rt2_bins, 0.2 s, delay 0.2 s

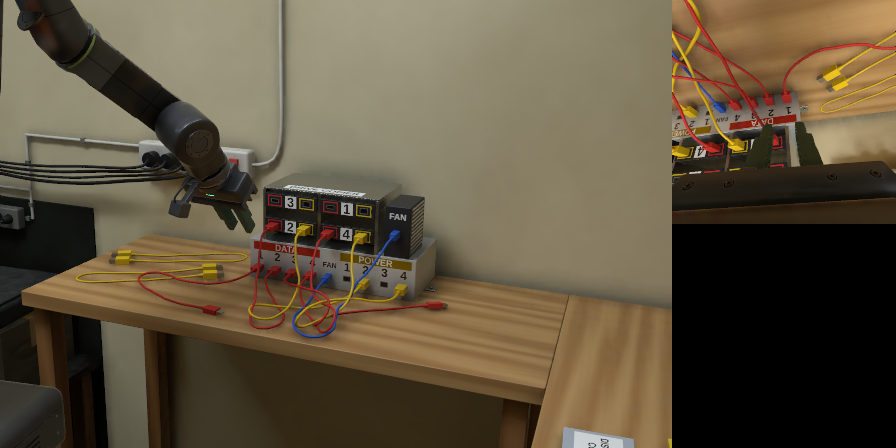R 527 -263 127, 60 -16 -78, 26 97 0, 26. Camera -706 -683 494, 94 19 -27, 20 -98 2

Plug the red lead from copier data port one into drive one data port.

0 120 130 128 129 132 105 195
